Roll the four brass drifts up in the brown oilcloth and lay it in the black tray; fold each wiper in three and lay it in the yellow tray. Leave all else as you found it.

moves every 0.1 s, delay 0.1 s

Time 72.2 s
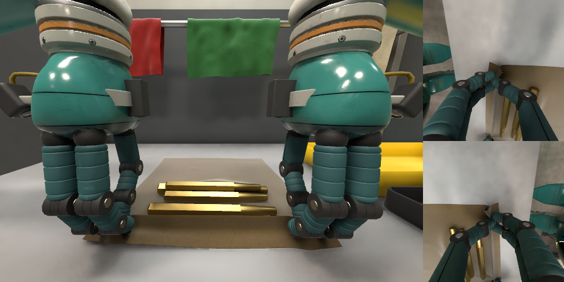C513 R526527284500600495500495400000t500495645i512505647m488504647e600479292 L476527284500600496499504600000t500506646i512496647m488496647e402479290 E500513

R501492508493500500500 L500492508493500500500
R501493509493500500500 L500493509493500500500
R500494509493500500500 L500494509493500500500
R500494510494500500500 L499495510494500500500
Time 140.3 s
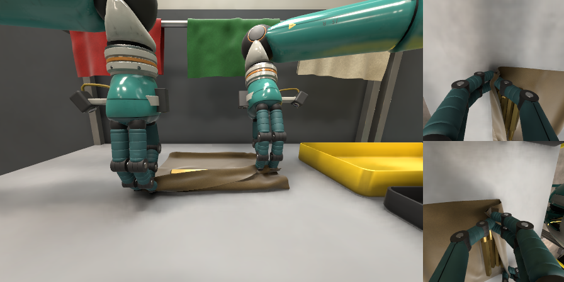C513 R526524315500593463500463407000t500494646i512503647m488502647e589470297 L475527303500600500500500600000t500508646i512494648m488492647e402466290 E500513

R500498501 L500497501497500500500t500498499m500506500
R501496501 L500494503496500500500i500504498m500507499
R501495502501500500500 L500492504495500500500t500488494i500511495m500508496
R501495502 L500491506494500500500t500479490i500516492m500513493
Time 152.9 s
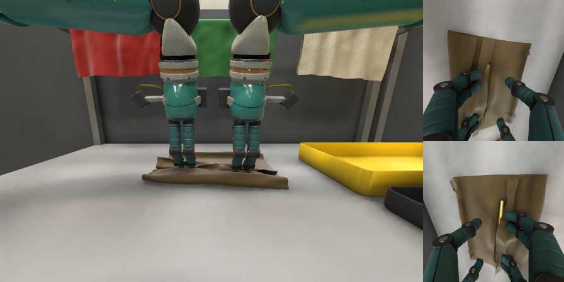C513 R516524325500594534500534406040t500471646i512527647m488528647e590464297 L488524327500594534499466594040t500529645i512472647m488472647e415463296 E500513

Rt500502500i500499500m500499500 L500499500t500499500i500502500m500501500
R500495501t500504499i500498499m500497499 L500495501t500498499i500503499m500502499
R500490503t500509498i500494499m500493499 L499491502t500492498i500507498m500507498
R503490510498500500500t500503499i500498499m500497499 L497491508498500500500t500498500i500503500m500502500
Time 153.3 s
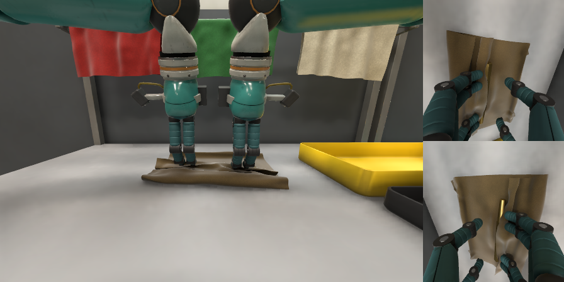C513 R516522326500594534500534406034t500475645i512525646m488525646e590463297 L488522327500594534499466594035t500526645i512475646m488474646e415462296 E500513

R506494516495500500500t500507498i500495499m500495499 L495493514495500500500t500493499i500506499m500505499
R508497521494500500500t500497501i500501501m500501501 L492496518495500500500t500502501i500498501m500499501
R509499523495500500500m500502501 L491498519495500500500t500502501
R508499523495500500500 L491500520495500500500
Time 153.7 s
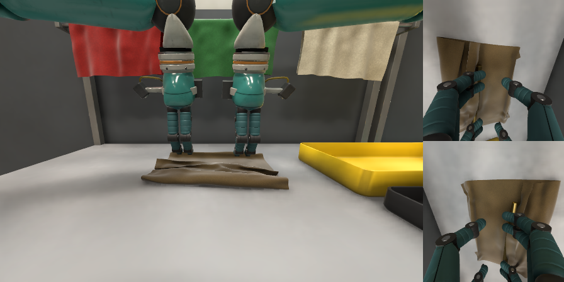C513 R518520333500596528500528404029t500477645i512523646m488523646e590463296 L485520333500596528499472596029t500524645i512478646m488477646e414461296 E500513

R508500523495500500500 L492500520495500500500
R507501523495500500500 L492501521495500500500
R507502523495500500500 L493502521495500500500
R505503521496500500500 L494503519495500500500
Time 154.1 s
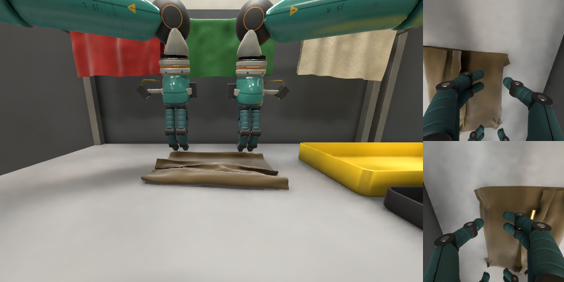C513 R522520342500598520500520402033t500474645i512525647m488525647e589464297 L482520342501598520499480598033t500526645i512476647m488476646e415462296 E500513

R504503518496500500500 L496503516496500500500
R503503513497500500500 L497503512497500500500
R503502509 L498502508498500500500
R501501505 L499501504
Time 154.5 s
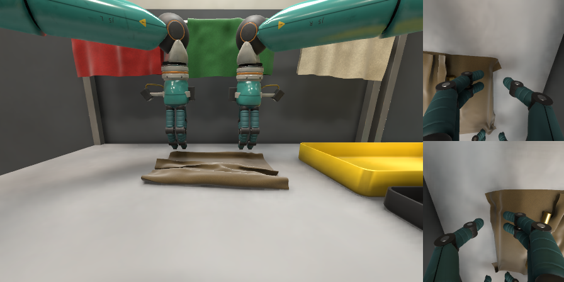C513 R523521349500599514500514401033t500474645i512525647m488525647e585465298 L480521348501599514499486599033t500526645i512476647m488476646e418464297 E500513

R500500502500500500500
hold
hold
R500505498499500500500 L500505499499500500500
R500510497497500500500 L500509498497500501500
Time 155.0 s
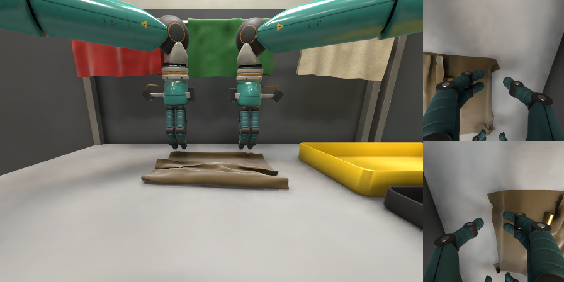C513 R523522350500599514500514401033t500474645i512525647m488525647e585465299 L480521348501599514499486599033t500526645i512476647m488476646e419464298 E500513

R500513497496500500500 L500512497497500501500
R500512497497500500500 L500511497497500500500
R501511497497500500500 L500511497497500500500
R500510497497500500500 L500510497497500500500
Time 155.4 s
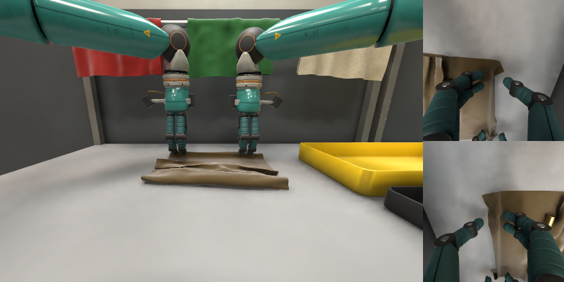C513 R523526349500600510500510400033t500474645i512525647m488525647e584468299 L480526347500600510500490600033t500526645i512476647m488476646e419466298 E500513

R500507498 L500507498
hold
hold
R500501500t500504500i500496500m500496500 L501501500t500496500i500505500m500504500
Rt500505500i500495500m500495500 Lt500495500
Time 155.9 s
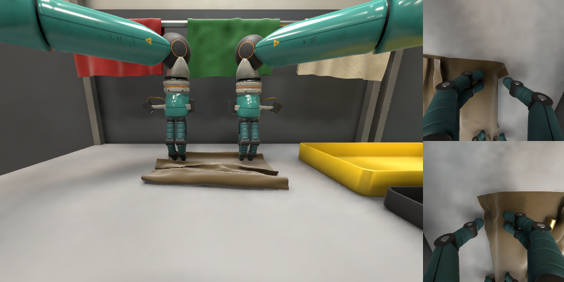C513 R523529348500600507500507400033t500474645i512524647m488525647e583469299 L480529346500600507499493600033t500526645i512476647m488476646e420468298 E500513

R500502500t500505500i500495500m500495500 L500501500t500495500i500505500m500505500
Rt500505500i500495500m500495500 L500501500t500495500i500505500m500505500
R500502500t500505500i500496500m500495500 L500502500t500495500i500505500m500504500
Rt500505500i500496500m500495500 Lt500495500i500505500m500505500
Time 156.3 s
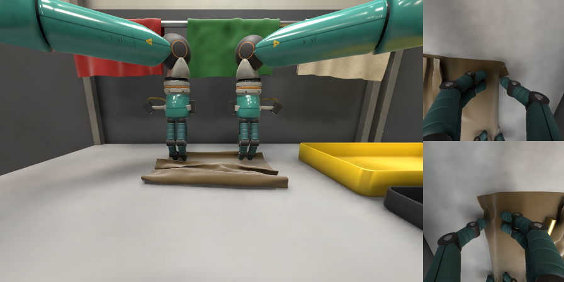C513 R523529348500600507500507400022t500480645i512519646m488519646e583469299 L480529346500600507500493600022t500520645i512481647m488481646e420468298 E500513

R500502501t500505500i500496500m500496500 Lt500495500i500505500m500505500
Rt500505500i500496500m500496500 Lt500495500i500505500
Rt500505500i500496500m500496500 Lt500495500i500505500m500505500
Rt500505500i500496500m500496500 Lt500495500i500505500m500505500
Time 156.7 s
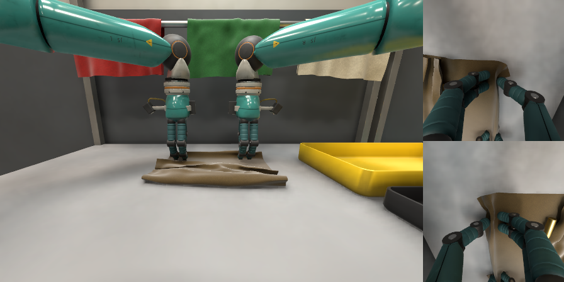C513 R523529348500600507500507400010t500487645i512513646m488514646e583469299 L480529346500600507500493600010t500513645i512487647m488486646e420468298 E500513

Rt500505500m500496500 Lt500495500i500505500m500505500
Rt500505500i500496500m500496500 Lt500495500i500506500m500505500
Rt500505500m500496500 Lt500495500i500506500m500505500
Rt500505500i500496500m500496500 Lt500495500i500506500m500505500
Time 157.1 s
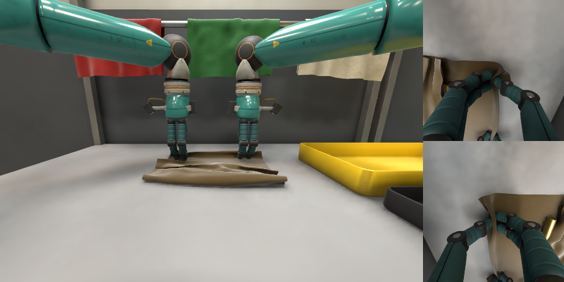C513 R523529348500600507500507400002t500492645i512510646m488511646e583469299 L480529346500600507500493600000t500508645i512492647m488491647e420468298 E500513

Rt500505500i500496500m500496500 Lt500495500i500506499m500505500
R501502501i500496500m500495500 Lt500495500i500506499m500506500
Ri500495500m500495500 Lt500497499i500504499m500502499
Rt500502499i500494500m500496500 Lt500493496i500507497m500506497
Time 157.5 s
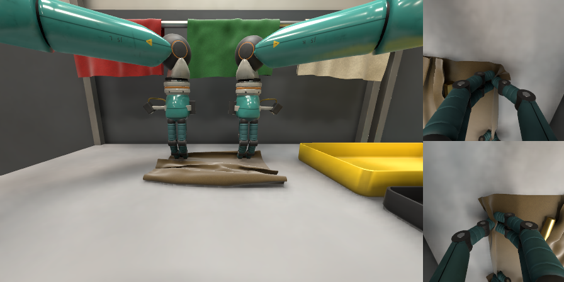C513 R523529348499600507500507400000t500495646i512508647m488509647e583469299 L480529346500600507500493600000t500506647i512494648m488494648e420468298 E500513

Ri500494499m500499499 Lt500489495i500510496m500509496
Rt500505498i500497498m500496498 Li500511496
Rt500509496i500495497m500493497 Lt500489495
R501501501t500514494i500491496m500490496 L499500501t500486493i500513494m500511495
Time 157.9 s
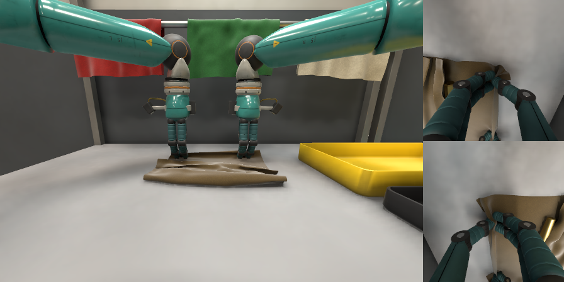C513 R523529348500600507500507400000t500495646i512507647m488508647e583469299 L480529346500600507500493600000t500506647i512495648m488494648e420468298 E500513

R501494499t500519489i500486493m500485493 L499495500t500479489i500518491m500517492e498493499
R501485496t500523486i500482491m500481491 L500488497t500476486i500520489m500519490
R500475492501500500500 L500481494
R500471488502500500500 L500479490501500500500
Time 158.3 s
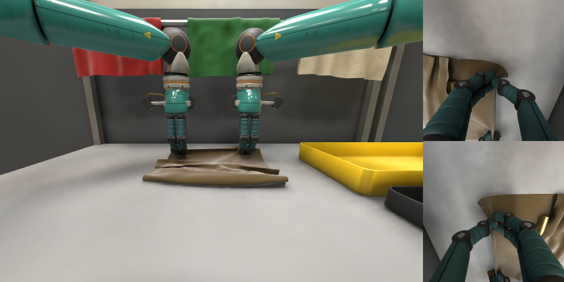C513 R523523346500600507500507400000t500496646i512507647m488508647e585466298 L480525345500600507500493600000t500504646i512496648m488495647e419465298 E500513

R500472483502500500500e510481495 L500479487502500500500
R501476478502500500500 L499481484503500500500
R501480474503500500500 L499484480504500500500
R500484472504500500500 L500488478504500500500
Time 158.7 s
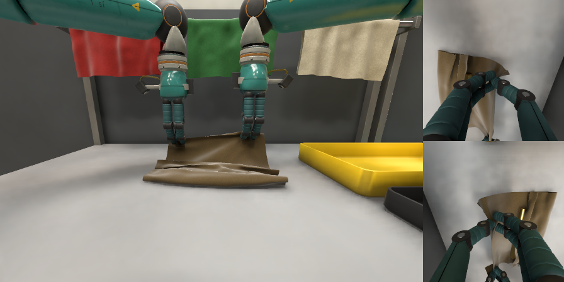C513 R523513337499599512500512401000t500496646i512507647m488508647e590460296 L480517338500599512500488599000t500504646i512496648m488495647e415460296 E500513

R501489473504501500500 L500492480503500500500
R501493477503501500500 L499496483503500500500
R501497483 L499498487
R501498488501500499500 L499500491501499500500
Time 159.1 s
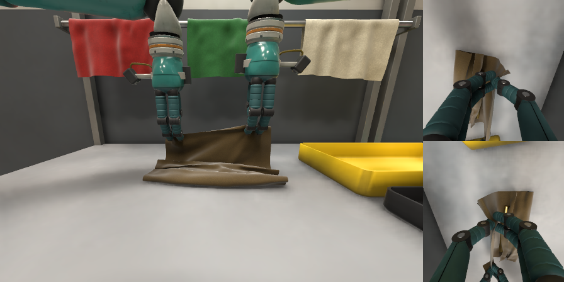C513 R523509327499599517500517401000t500496646i512507647m488508647e594457294 L480514331501599517500483599000t500504646i512496648m488495647e411458294 E500513

L499501495
L499501499
R500501500
hold
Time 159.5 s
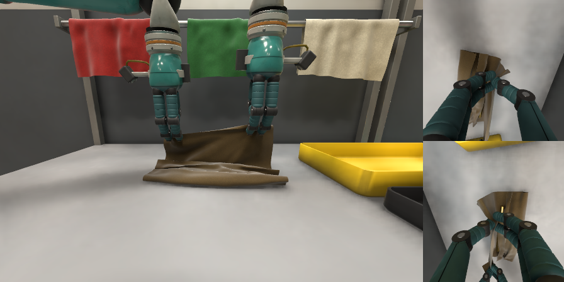C513 R523509326500598518500518402000t500496646i512507647m488508647e595457294 L480514329501598517499483598000t500504646i512496648m488495647e410458294 E500513

R501500500
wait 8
R501499497 L499499497
R501497493 L499496493
R500494489 L499493489
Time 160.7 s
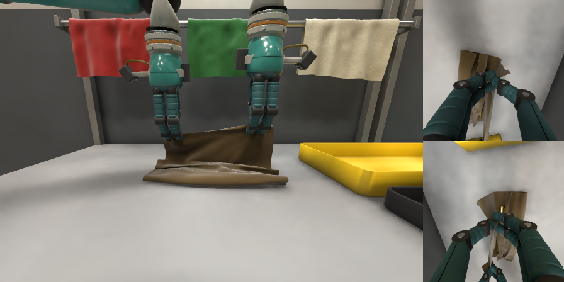C513 R523509325500598518500518402000t500496646i512507647m488508647e595457293 L480514329501599517499483599000t500504646i512496648m488495647e410458293 E500513

R500494486 L499492486501500500500
R501495486501500500500 L499493485502500500500
R501497487502500500500 L499494487502500501500
R501498490502500500500 L500496490502500501500
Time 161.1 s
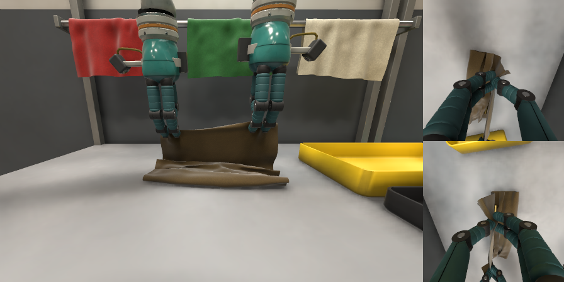C513 R523507320500598519500519402000t500496646i512507647m488508647e596455293 L480510323501598519499481598000t500504646i512496648m488495647e408456292 E500513

R501499493 L500498493
R501499496 L499500496
R500499499500500500500
hold
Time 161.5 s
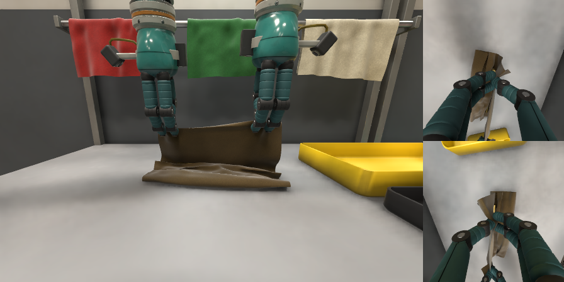C513 R523506316500598521500521402000t500496646i512507647m488508647e597454292 L480509320500598521499479598000t500504646i512496648m488495647e408455292 E500513

L499500501500500500500
R501500500 L500500500
R501501496501500500500 L500500497
R501501491 L499500492501500500500
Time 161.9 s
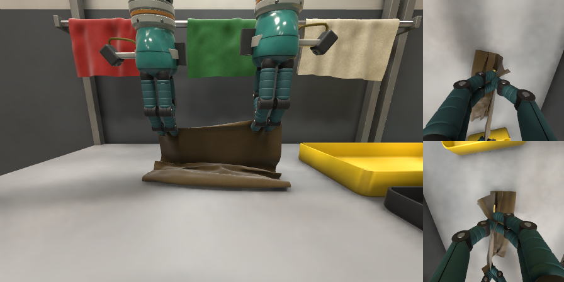C513 R523506316500598521500521402000t500496646i512507647m488508647e597454292 L480509319500598521499479598000t500504646i512496648m488495647e408455292 E500513

R501501486501500500500 L499500487
R501501483501500500500 L499500484501500500500
R501501484501500500500 L500500485501500500500
R501501486501500500500 L500499487501500500500
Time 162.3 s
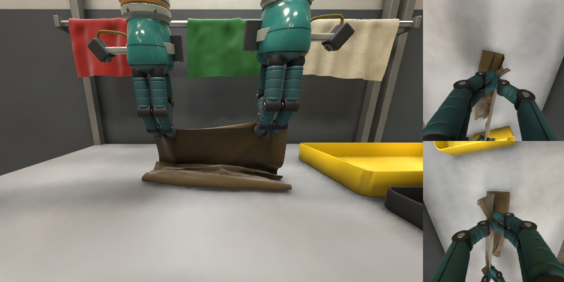C513 R523507310499597523500523403000t500496646i512507647m488508647e598454291 L480509314501597523500477597000t500504646i512496648m488495647e406454291 E500513

R501501489 L499499490501500500500
R501501492 L499500493
R500500496500500499500 L499500496
hold
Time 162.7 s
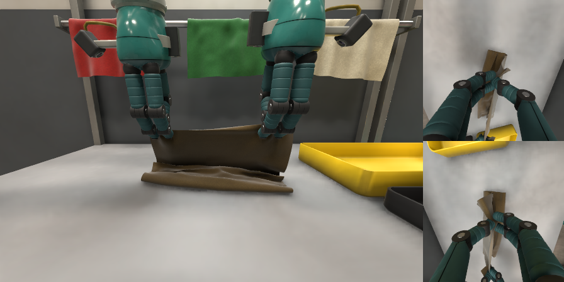C513 R524507306499597524500524403000t500496646i512507647m488508647e599454291 L480509310501597524500476597000t500504646i512496648m488495647e406454291 E500513

hold
hold
hold
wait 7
R501503495e502498499 L500503496e502498500
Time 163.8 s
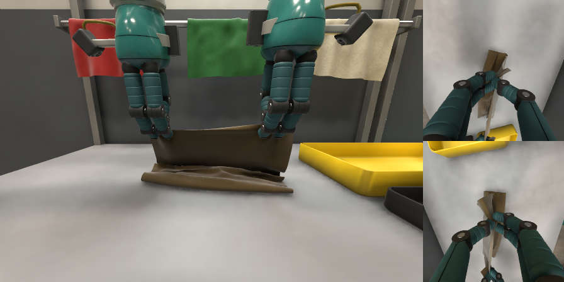C513 R523507306500597524500524403000t500496646i512507647m488507647e598454291 L480509310501597524500476597000t500504646i512496648m488495647e406454290 E500513

R501507489e502499499 L500506491e500498500
R501511484 L500510487
R500514483 L499513486
R500517483498500500500 L499516486499500500500
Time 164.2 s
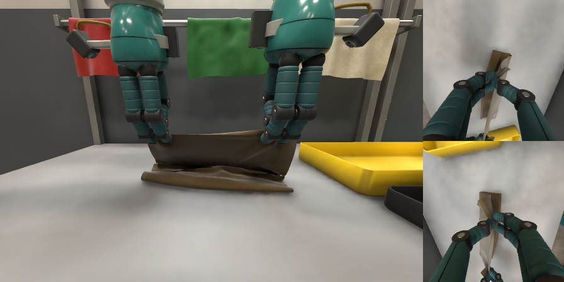C513 R524510301500597525500525403000t500496646i512507647m488507647e598454291 L481511306501597524500476597000t500504646i512496648m488495647e406454291 E500513

R501520485497500500500 L499518487498500500500
R501522488497500500500 L500520490497500501500
R501523491496500500500 L500521493496500501500
R501522495495500500500 L499520496495499500500
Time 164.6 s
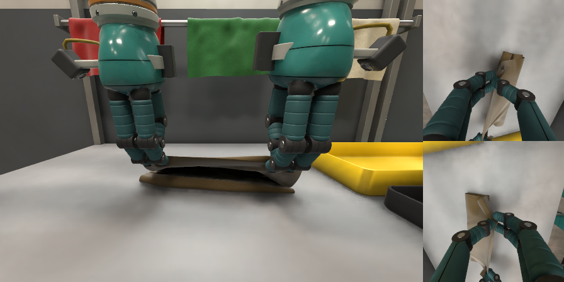C513 R524517296500598522500522402000t500496646i512507647m488507647e598458292 L481518301501598522500478598000t500504646i512496648m488495647e406457291 E500513

R501520497495500500500 L499518499495499500500
R500515499496500500500 L499514500496500500500
R501511499496500500500 L499510500497500500500
R501506499
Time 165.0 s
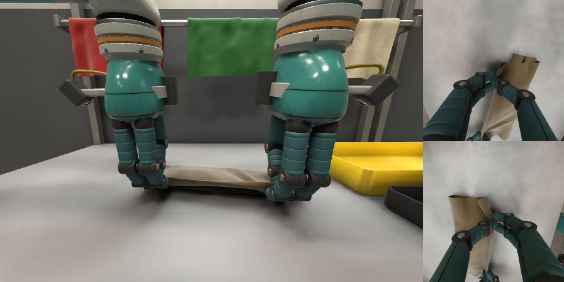C513 R524525295500599516500516401000t500496646i512507647m488507647e598463293 L481525300501599516499484599000t500504646i512496648m488495647e406462292 E500513

hold
hold
L500501501
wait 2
Rt500520488i500484492m500483492 Lt500480489i500518491m500516492
Rt500508494i500494496m500493496 Lt500493494i500506495m500505496
Rt500492499i500506499m500505499 Lt500508499i500492498m500492499
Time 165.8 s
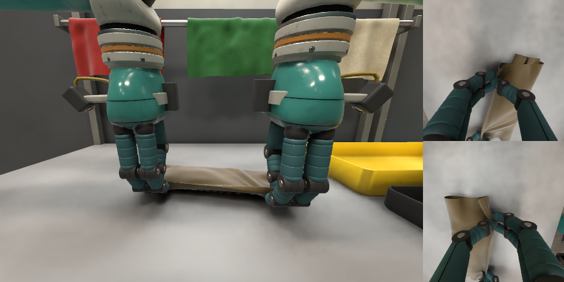C513 R523526294499599514500514401000t500496646i512507647m488508647e598464293 L481526300501599514499486599000t500504646i512496648m488495647e406463292 E500513

Rt500485500i500511500m500511500 Lt500515500i500487499m500487500
Rt500484501i500513501m500512501 Lt500517501i500485500m500486501
Rt500490501i500508501 L500500500t500511501i500490501m500491501
Rt500497500i500503500m500503500 Lt500503500i500496500m500497500
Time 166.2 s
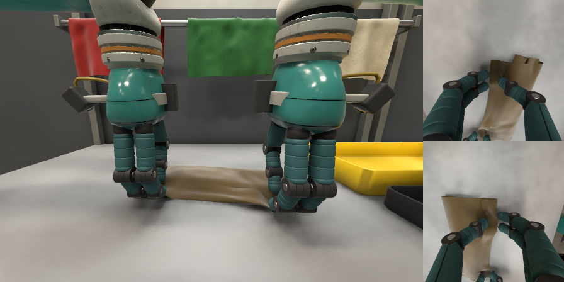C513 R524526294500599514500514401018t500482646i512517647m488517647e598464293 L480526300500599514499486599018t500518645i512483647m488483647e406463292 E500513

hold
Li500501500
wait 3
R499489501498500500500 L501489500497500500500
R498478502495500500500 L502478501494500500500
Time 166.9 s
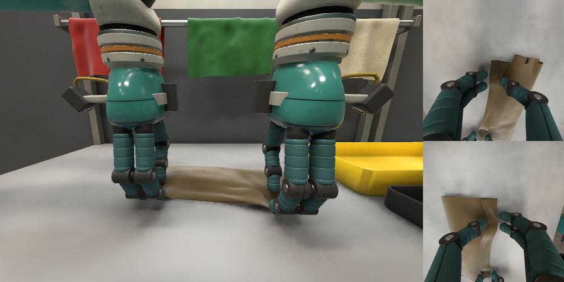C513 R524526294500599513500513401021t500481646i512518646m488518647e598464293 L480526300500599514499486599020t500519645i512482647m488482647e406463292 E500513

R496477504492500500500e496486500 L503477503492500500500
R494484505490499500500e493492502 L506484505490500500500
R491489508489499500500e491497504 L509489507489500500500
R490493510490500500500 L511493508490500501500
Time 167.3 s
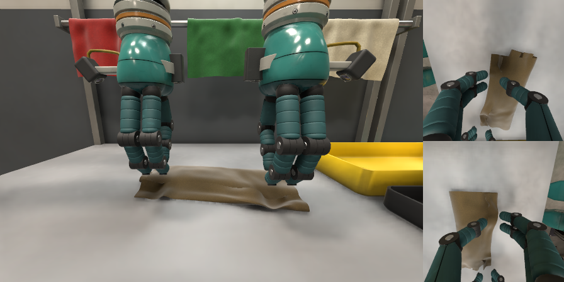C513 R522518296500600501500501400021t500481646i512518646m488518647e597460293 L482518301501600501499499600020t500519645i512482647m488482647e407459293 E500513

R493497507494500500500 L507497505494501500500
R498499502
L500500500500500500500
hold
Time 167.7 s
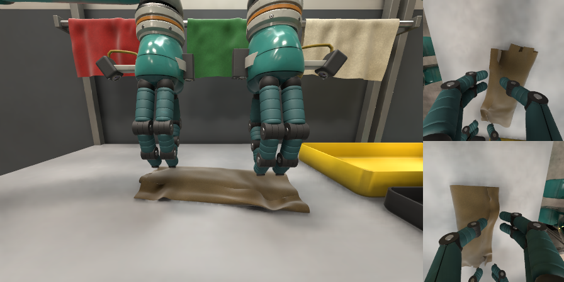C513 R519516298500600493501493400021t500481646i512518646m488518647e594460294 L485517302501600493500507600020t500519645i512482647m488482647e411460294 E500513

R500501501499501500500t500496500i500504500m500504500 Lt500504500i500496500m500496500
R498501503497501500500t500490500i500510500m500510500 L499501502497500500500t500510500i500490500m500490500
R496502504494500500500t500491500m500509500 L498502503493500500500
R494505505490500500500 L497505503489500500500
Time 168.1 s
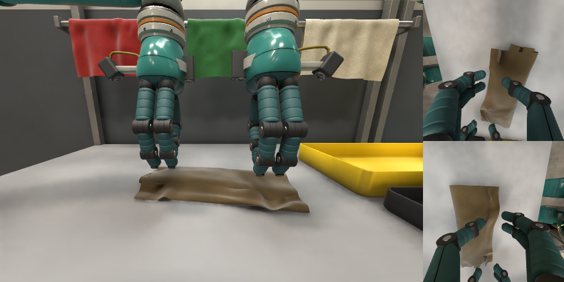C513 R518517299500599489500489401035t500473646i512526647m488525647e593461295 L484517303501599488500512599035t500527645i512475647m488475647e411461294 E500513

R494508505487500500500 L497508503487500500500
R495510503487500500500 L498510502488500500500
R496512502489500500500 L499511501490500500500
R497512500492500500500 L500511499492500500500
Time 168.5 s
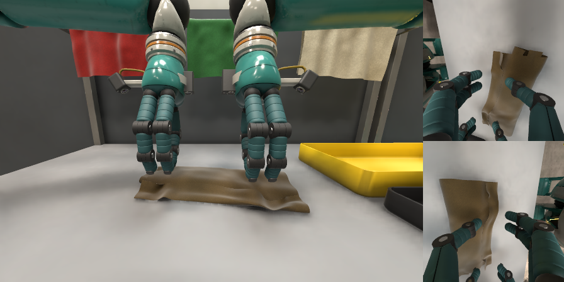C513 R517520299500596472500472404040t500471646i512528647m488528647e589465297 L484520304501596473500527596040t500529645i512472647m488472647e413464295 E500513

R498511499495500500500 L500510499494500501500
L500507499
R500502500
R500500500500500500500 L500500500
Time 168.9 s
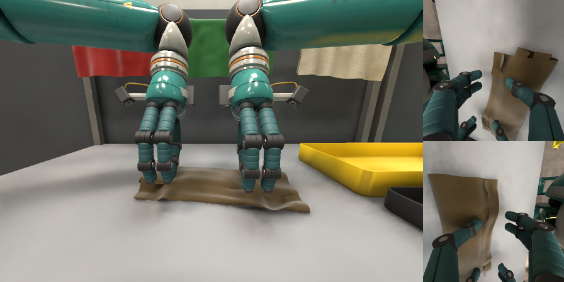C513 R516524299500594466500466406039t500472645i512528647m488528647e587469298 L484524303500594466500534594040t500529645i512472647m488472647e414468296 E500513

hold
R500501500t500499500 L500500500
R500501498 L500500498
R500502495 L500501495
R500503492 L500502492
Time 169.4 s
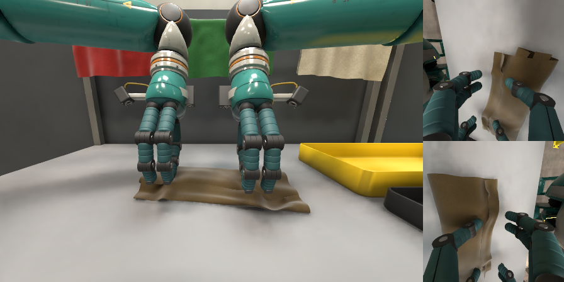C513 R516524299500594466500466406039t500472645i512528647m488528647e587469298 L484524303500594466500534594040t500529645i512472647m488472647e414468296 E500513

R500504490t500499500 L500504491
R500504489 L500505491t500501501
R500504489 L500504491
R500503490 L500503491
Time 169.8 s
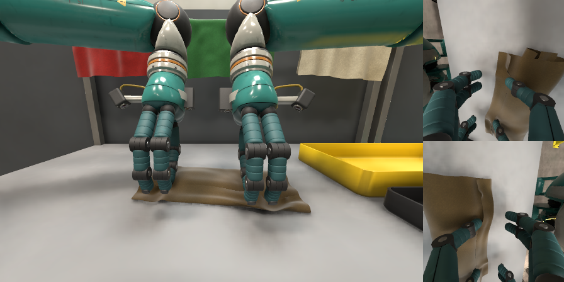C513 R516525295500594466500466406040t500471645i512528647m488528647e588470297 L484525299500594466500534594040t500529645i512472647m488472647e413469296 E500513

R500502491 L500503492t500499500
R500501494 L500503494
R500501496 L499502496
R500500498
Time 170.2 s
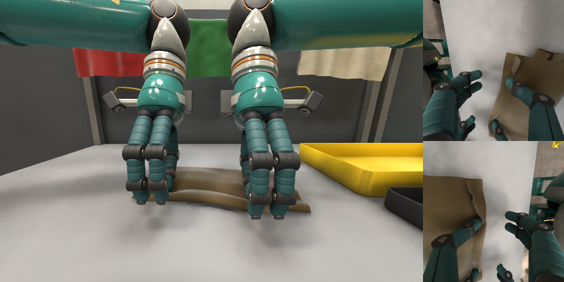C513 R516526291500594466500466406040t500470645i512528647m488528647e589471297 L484526296500594466499534594040t500529646i512472647m488472647e412469295 E500513

hold
hold
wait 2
R499500497 L501501497
R499501494 L501502494
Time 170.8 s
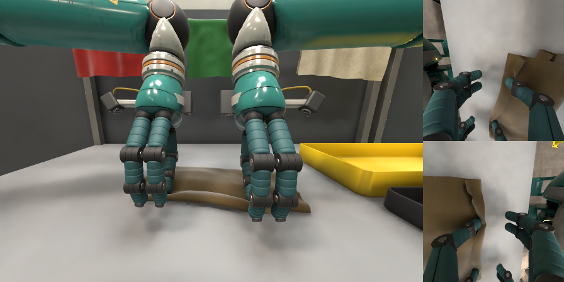C513 R516526291500594466500466406040t500470645i512528647m488528647e589471297 L483526296500594466499534594040t500529646i512472647m488472647e412469295 E500513

R498501491 L500502490e497498499
R498501490 L499501488e497497499
R498501489 L500500487e496498499
R499500488 L500500488
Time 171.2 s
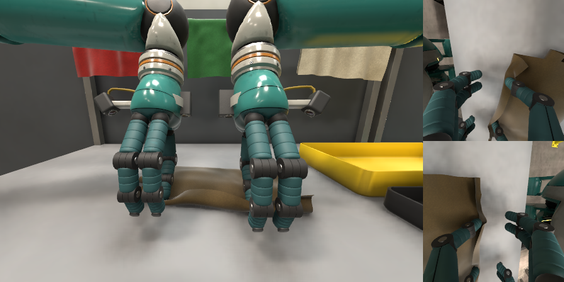C513 R515527287500594466500466406040t500470645i512528647m488528647e589471297 L484527292500594466500534594040t500529646i512472647m488472647e411469295 E500513

R499500490 L500500489
R499500491 L500500490
R499501493 L500501492499500499500
R500501495 L500500495
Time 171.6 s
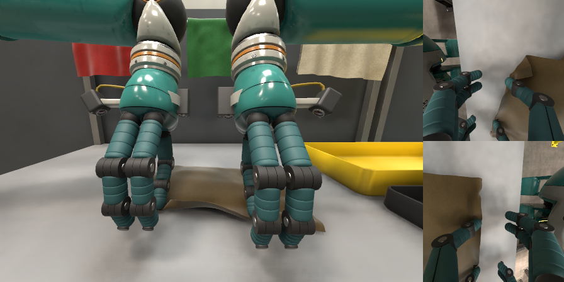C513 R515527282500594466500466406040t500470645i512528647m488528647e589471297 L484527287500594466500534594040t500529646i512472647m488472647e410468295 E500513

R500500498
L500500499t500500499
hold
hold
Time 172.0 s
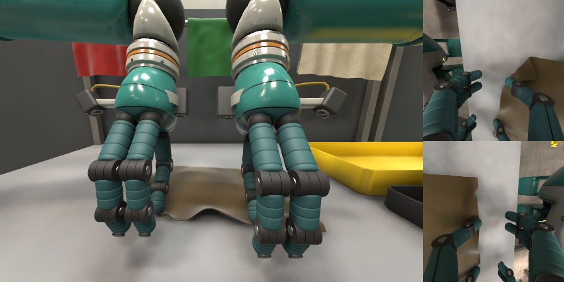C513 R515527282500594466500466406040t500471645i512528647m488528647e589471297 L484527285501594466500534594040t500529645i512472647m488472647e410469294 E500513

hold
R500497500 L501497501
R500493501 L501493502
R500489502 L502491506
R500487504 L502491509
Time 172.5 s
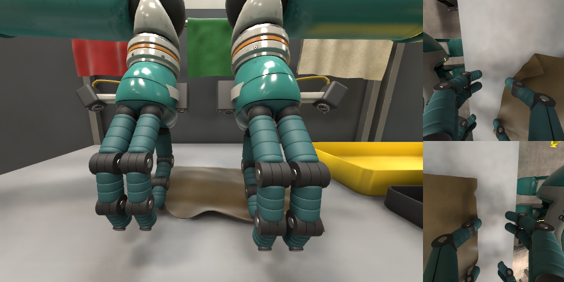C513 R515525282500594466500466406040t500471645i512528647m488528647e589470297 L484525286501594466500534594040t500529645i512472647m488472647e410468295 E500513

R500487507502500500500 L502492512
R501489510504500500500 L502495514
R502492512505500500500e500489499 L501497515
R502494513505500500500e500491499 L500498516
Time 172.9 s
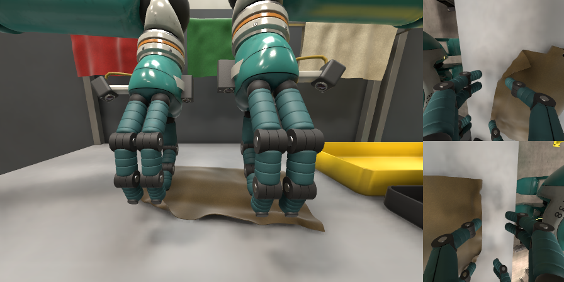C513 R515519286500596471500471404040t500471645i512528647m488528647e589465297 L485522292501594465500535594040t500529645i512472647m488472647e412466295 E500513

R502495514505500500500e501492499 L499501515
R502495515504500500500 L497505512
R502496515504500500500 L494509507
R501496514504500500500 L493510501
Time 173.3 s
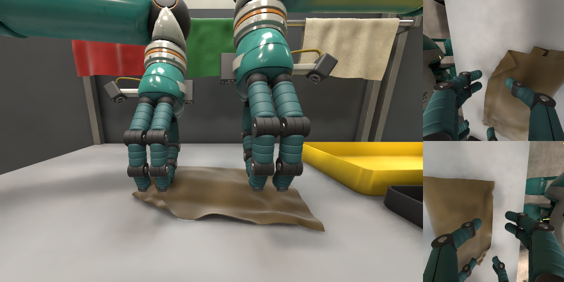C513 R516517292500597476500476403040t500471645i512528647m488528647e590463297 L484523297501594465500535594040t500529645i512472647m488472647e413467296 E500513

R501496514505500500500 L493508494
R502496515505500500500 L492506490
R502497514505500500500 L492504488
R501497513505500500500 L492502487
